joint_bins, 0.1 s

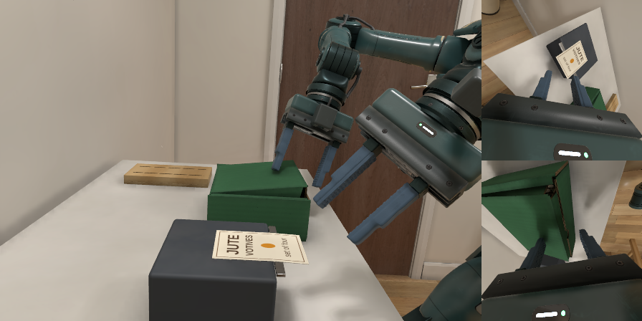R joints 102 28 -108 111 -102 53 -8, 461 -6 84, 31 34 -89, -94 -3 -34, 67. L joints 115 64 -124 136 -134 68 -45, 454 248 113, 67 5 -74, 60 -63 49, 38. Torso joints 315. Base. Camera 556 578 243, 1 -97 -24, -100 -2 5

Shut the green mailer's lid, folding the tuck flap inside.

126 128 128 125 133 128 124 154 128 128 128 128 128 128 128 89 128 128 128 128
